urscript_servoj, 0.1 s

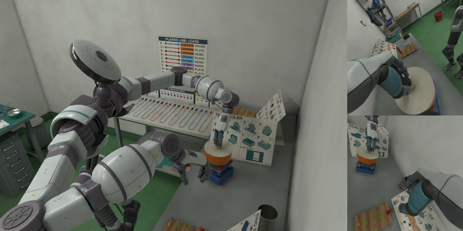R joints 122 76 -93 132 83 -63 31, 548 -242 404, 0 0 -100, 87 50 0, 44, tips 21 26 153, 34 90 155, 9 91 155. L joints 100 59 -87 100 119 -70 -63, 631 226 265, -1 1 -100, 15 99 1, 28, tips 21 -33 153, 34 -82 154, 8 -81 155. Torso joints 523. Base. Camera 648 -963 1127, -20 84 -51, 98 21 -3
servoj([2.1251, 1.3205, -1.6271, 2.3065, 1.4423, -1.1024, 0.5330]) # right
rq_move(160) # right
set_thumb([0.021, 0.026, 0.153]) # right
set_index([0.034, 0.090, 0.155]) # right
set_middle([0.009, 0.091, 0.155]) # right
servoj([1.7452, 1.0232, -1.5172, 1.7488, 2.0709, -1.2234, -1.1006]) # left
rq_move(194) # left
set_thumb([0.021, -0.033, 0.153]) # left
set_index([0.034, -0.082, 0.154]) # left
set_middle([0.008, -0.081, 0.155]) # left
set_torso([0.523])
set_base([0.000, 0.000, 0.0000])

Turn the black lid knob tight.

servoj([2.1244, 1.3205, -1.6277, 2.3050, 1.4423, -1.1019, 0.5313]) # right
rq_move(159) # right
set_thumb([0.021, 0.025, 0.153]) # right
set_index([0.034, 0.091, 0.155]) # right
servoj([1.7586, 1.1113, -1.5449, 1.8795, 1.9007, -0.9973, -0.6740]) # left
rq_move(183) # left
set_thumb([0.022, -0.031, 0.153]) # left
set_index([0.034, -0.086, 0.154]) # left
set_middle([0.008, -0.084, 0.155]) # left
set_base([0.000, 0.000, 0.0001])
